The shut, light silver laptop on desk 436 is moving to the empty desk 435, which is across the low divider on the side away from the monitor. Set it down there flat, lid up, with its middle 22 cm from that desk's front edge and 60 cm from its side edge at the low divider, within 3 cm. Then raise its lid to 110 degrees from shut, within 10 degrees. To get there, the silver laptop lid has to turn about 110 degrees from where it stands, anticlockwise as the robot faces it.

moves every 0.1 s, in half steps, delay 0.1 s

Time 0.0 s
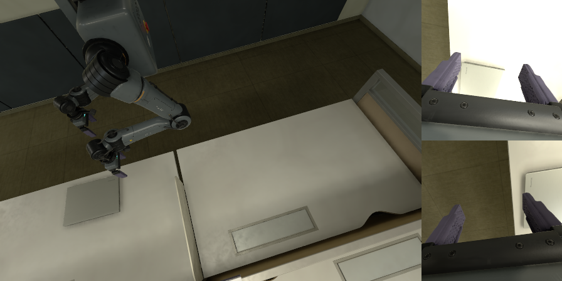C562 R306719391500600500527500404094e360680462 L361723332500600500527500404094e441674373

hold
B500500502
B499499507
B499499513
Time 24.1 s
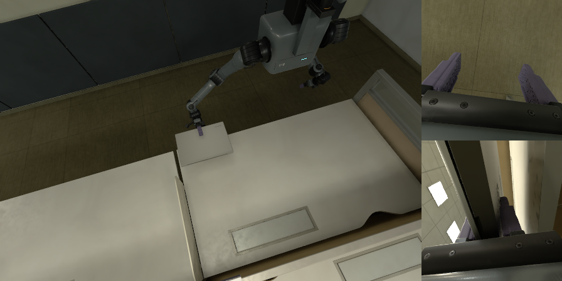C562 R451794410525490404503599490028e483744500 L660812529487585551597500525094e630725572

B500556500
B500553500
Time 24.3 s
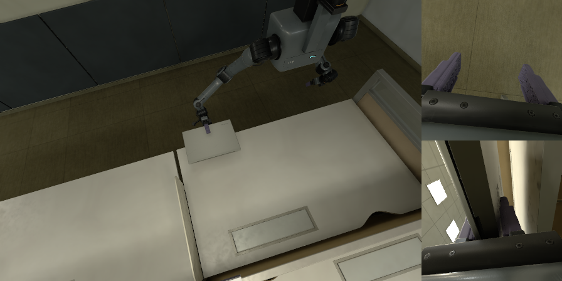C562 R466795415525490404503599490028e496744503 L676812533487585551597500525094e643725576

B500550499
B501546499
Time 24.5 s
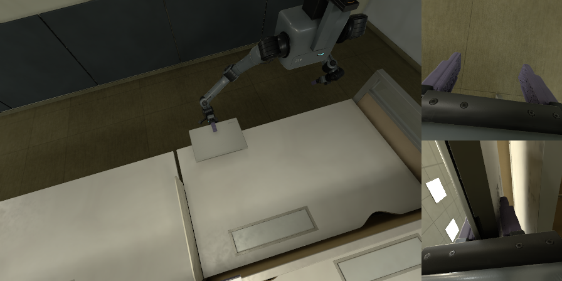C562 R478795418525490404503599490028e508744506 L688812536487585551597500525094e655725579

B501542500
B500539500
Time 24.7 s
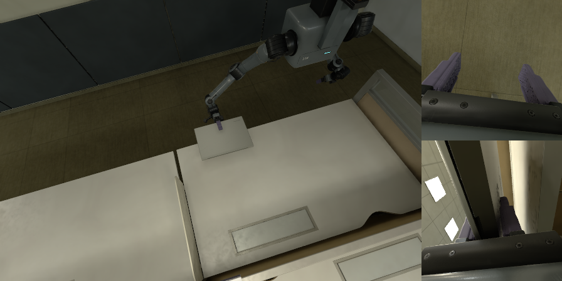C562 R487795421525490404503599490028e518744509 L697812538487585551597500525094e665725581

B500535500
B500530499
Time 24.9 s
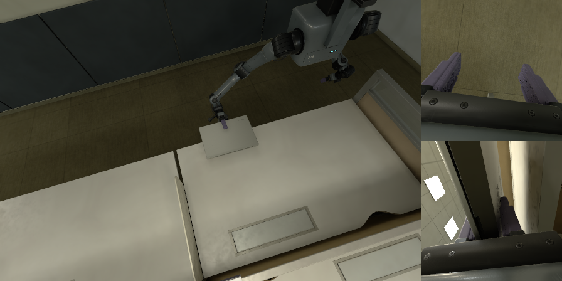C562 R495795422525490404503599490028e526744511 L705812540487585551597500525094e673725583

B500526499
B500522500
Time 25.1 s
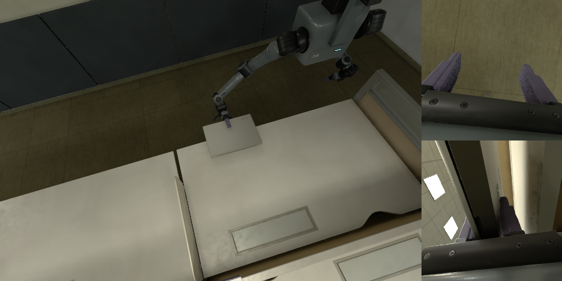C562 R502795424525490404503599490028e533744513 L712812542487585551597500525094e680725585

B500518500
B500513500
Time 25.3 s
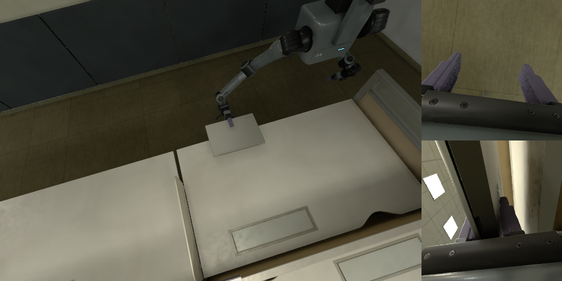C562 R505795425525490404503599490028e538744514 L715812543487585551597500525094e685725586

B500508500
hold
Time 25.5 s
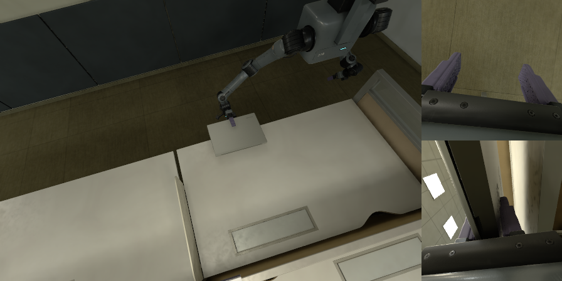C562 R508795426525490404503599490028e541744515 L718812544487585551597500525094e688725587

hold
hold
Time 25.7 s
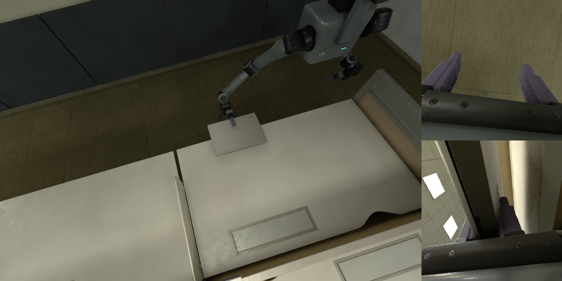C562 R509795426525490404503599490028e542744515 L719812544487585551597500525094e689725587

hold
hold
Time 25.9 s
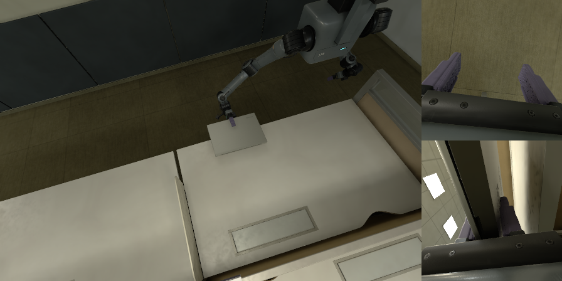C562 R508794426525490404503599490028e541744515 L718812544487585551597500525094e688725587

hold
hold
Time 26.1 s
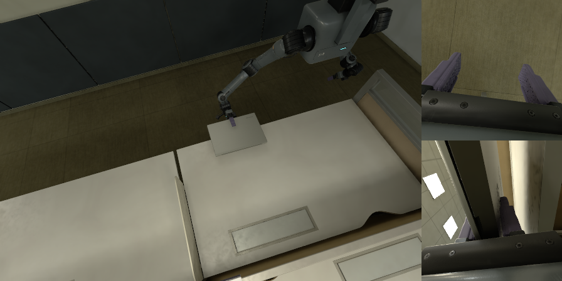C562 R508795426525490404503599490028e541744515 L719812544487585551597500525094e689725587

hold
R516492503
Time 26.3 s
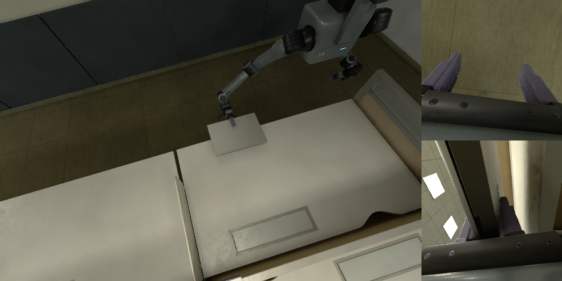C562 R508795426525490404503599490028e541744515 L719812544487585551597500525094e689725587

R538494509
R559492514
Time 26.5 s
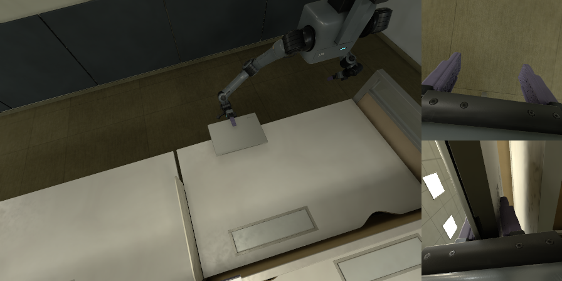C562 R511795427524490404503599490028e543745516 L718812543487585551597500525094e689725587

R569488517490498498500
R571490518
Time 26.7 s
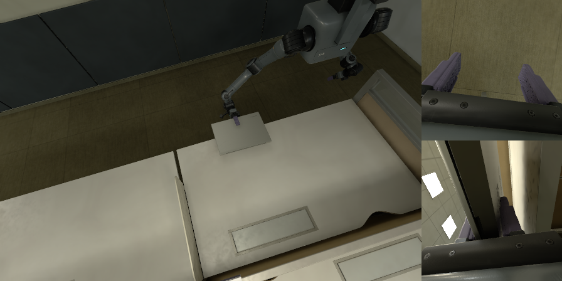C562 R516795428524490404502600490028e549747520 L718812544487585551597500525094e689725587

R569490517
R569492517e562508529
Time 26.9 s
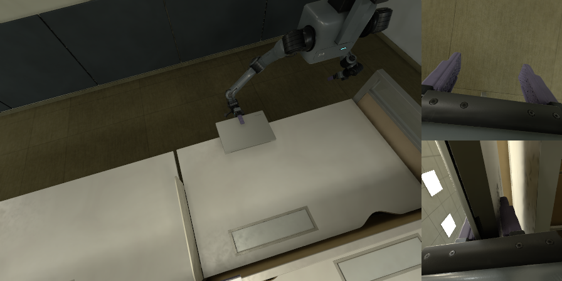C562 R526796431525490404502600491028e555748525 L719812544487585551597500525094e689725587

R571496518490498498500e556506522
R569504517e545500517
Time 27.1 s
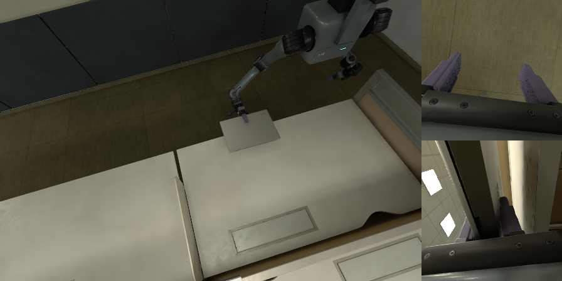C562 R531796433525490404502600491028e563749529 L718812544487585551597500525094e689725587

R562512513e531498510
R541532506490498498500e504502491
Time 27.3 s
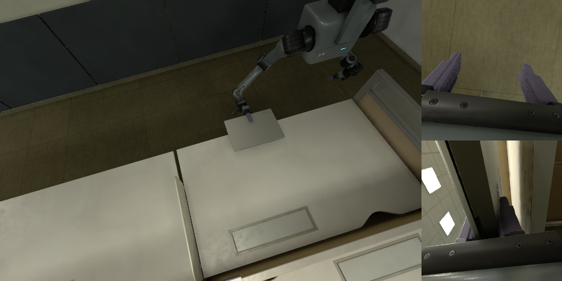C562 R541798436525490404502600491028e568749532 L719812544487585551597500525094e689725587

R519546498492496498500e479506475
R503540495498498499500e482502476
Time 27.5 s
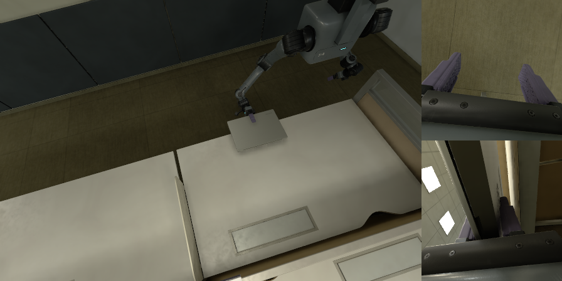C562 R545804437526490404502600491028e569750532 L719812544487585551597500525094e689725587

R496524494502500501500e497496488
R499512493502500501500e505496494
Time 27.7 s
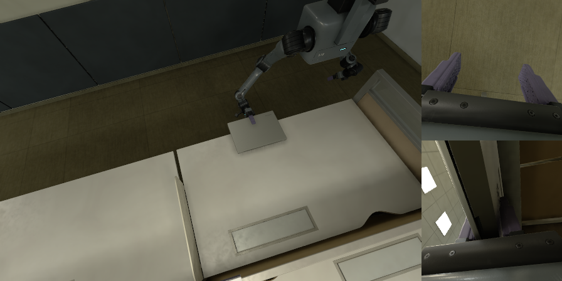C562 R545808437526494404502600494028e567751530 L718812544487585551597500525094e689725587

R500512496514498504511e512498503
Re511496505
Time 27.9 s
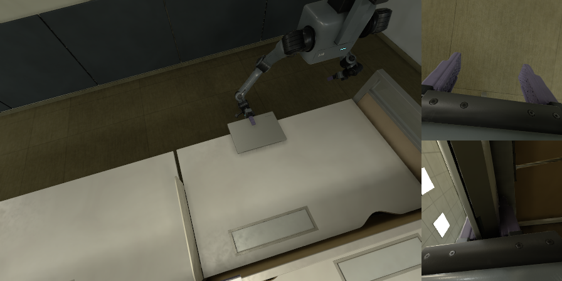C562 R545810436526497404501600497025e567751529 L718812544487585551597500525094e689725587

hold
hold
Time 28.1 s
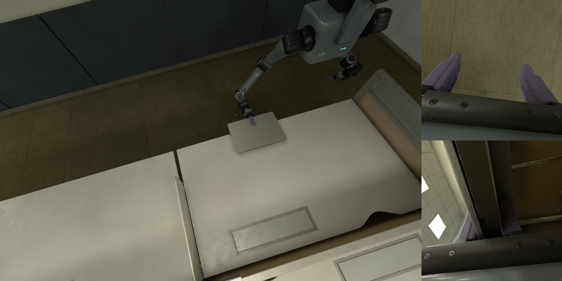C562 R545810436527499404500600499028e568750530 L718812544487585551597500525094e689725587

R500504504
R494504526
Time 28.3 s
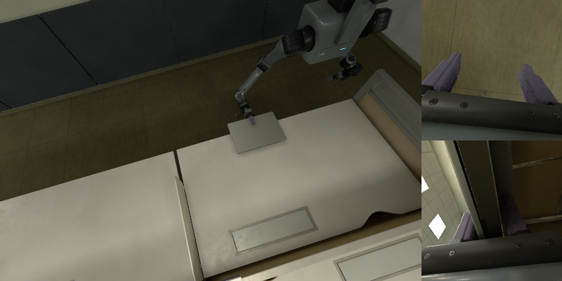C562 R545810436527499404500600499038e568750530 L718813543487585551597500525094e689725587

R486502549
R483502560
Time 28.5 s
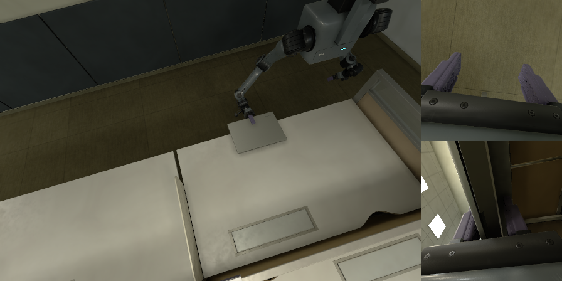C562 R544810439527499404500600499038e567750530 L718812543487585551597500525094e689725587

R484500559
R488500541
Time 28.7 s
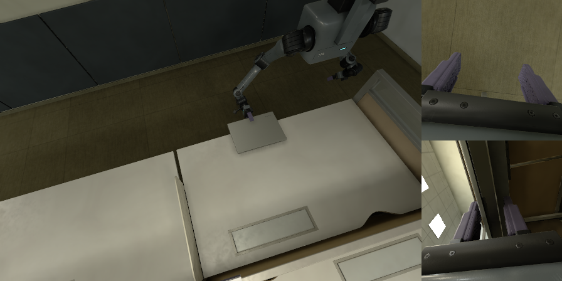C562 R542811446527500404500600500038e565747533 L718812544487585551597500525094e689725587

R494500523
hold
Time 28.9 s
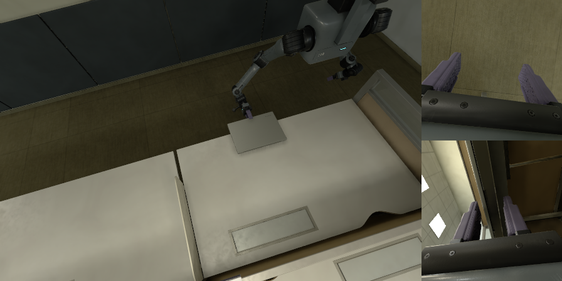C562 R541811450527500404500600500038e563745535 L718812544487585551597500525094e689725587

hold
R500498500500500500462
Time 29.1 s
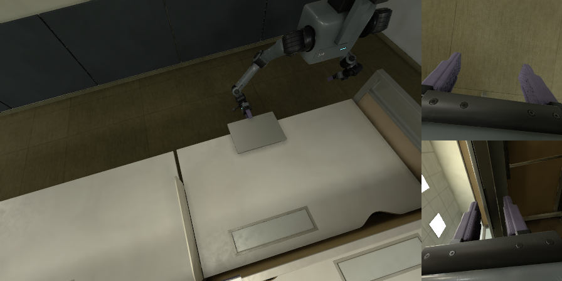C562 R541811451527500404500600500038e562745535 L718812543487585551597500525094e689725587

hold
hold
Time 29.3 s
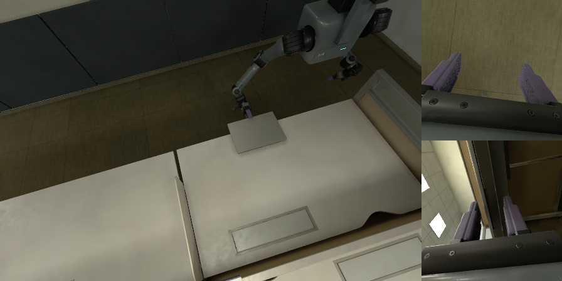C562 R541810451527500404500600500038e562745535 L718812543487585551597500525094e689725587

hold
hold
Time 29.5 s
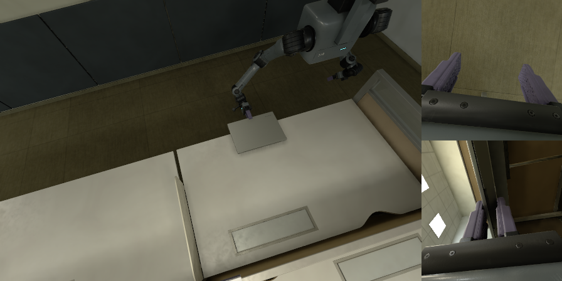C562 R541810451527500404500600500020e562745535 L718812543487585551597500525094e689725587

hold
hold
R503492495
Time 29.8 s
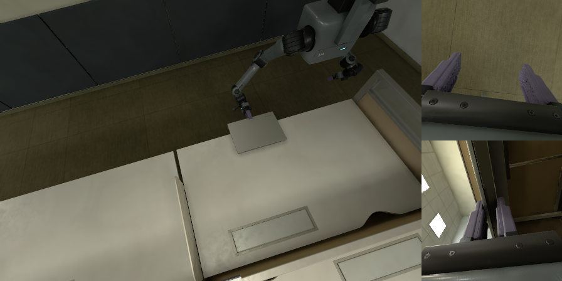C562 R541810451527500404500600500020e562745535 L718812543487585551597500525094e689725587

R505484485
R511484457
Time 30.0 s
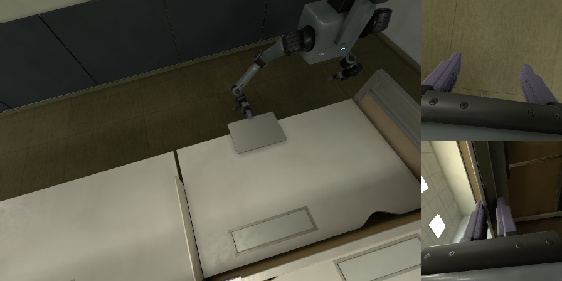C562 R541810451527501404500600501020e563745535 L718812544487585551597500525094e689725587

R518490429
R519490425
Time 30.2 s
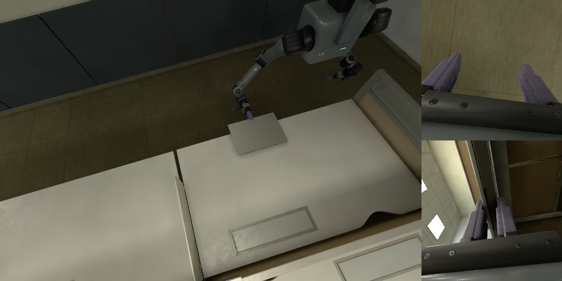C562 R543809446527502404500600502020e566746536 L718812544487585551597500525094e689725587

R517492440e517522473
R507498470
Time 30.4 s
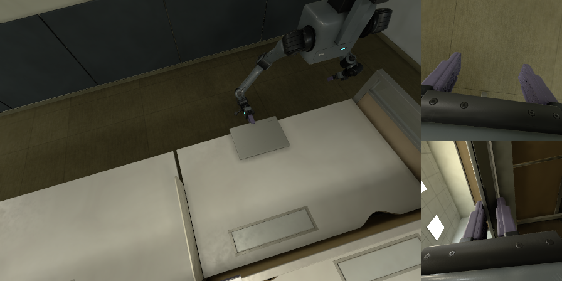C562 R545809438527502404500600502020e568748533 L718812543487585551597500525094e689725587

R500504491
hold
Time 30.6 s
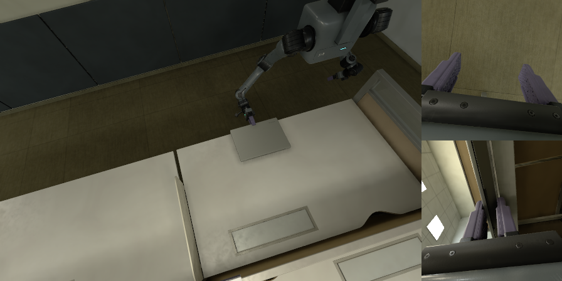C562 R545809436527501404500600501020e569750531 L718812544487585551597500525094e689725587

hold
R500498496
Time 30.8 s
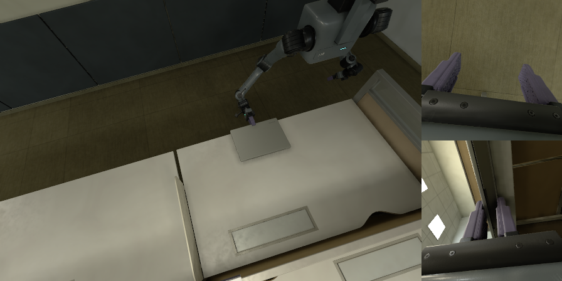C562 R545810436527500404500600500020e568750530 L718812544487585551597500525094e689725587

hold
R500500496500500500536
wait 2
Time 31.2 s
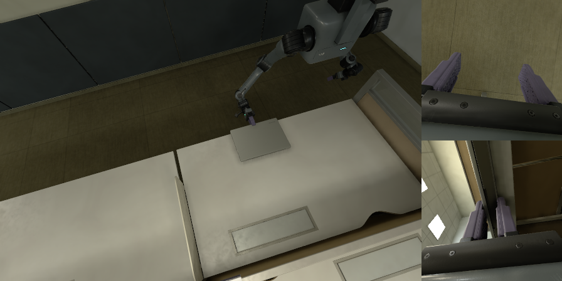C562 R545810436527500404500600500020e568750530 L718812544487585551597500525094e689725587

hold
hold
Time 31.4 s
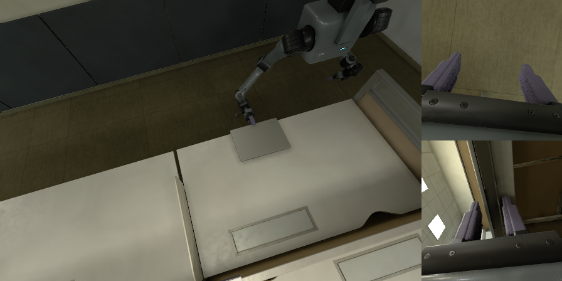C562 R545810436527500404500600500043e569750530 L718812544487585551597500525094e689725587

hold
R500500500502500501500
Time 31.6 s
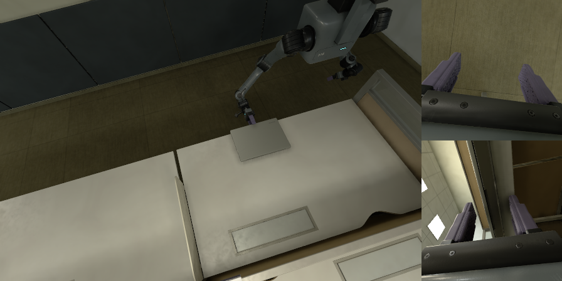C562 R545810436527500404500600500055e569750530 L718812544487585551597500525094e689725587

R497492516512500503500
R491484533523500506500
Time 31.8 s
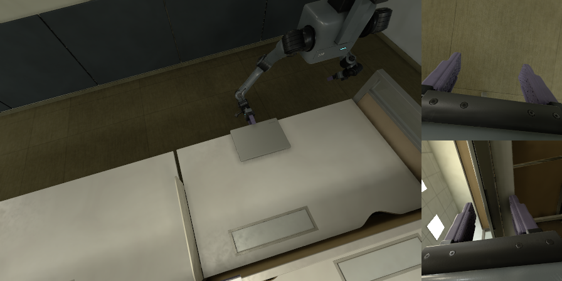C562 R545810436527501404500600501056e569750530 L718812544487585551597500525094e689725587

R491480533530500507500
R495476515530500507500
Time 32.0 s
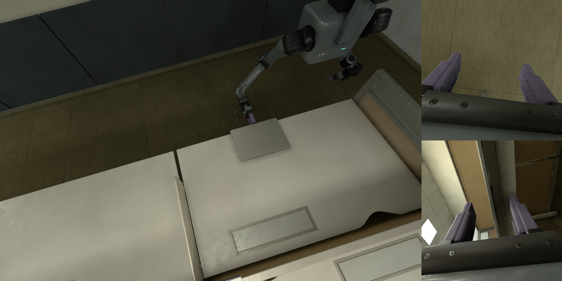C562 R544807440527513405496599512056e572748535 L718812543487585551597500525094e689725587

R503476495529500509500
R506478483527500508500
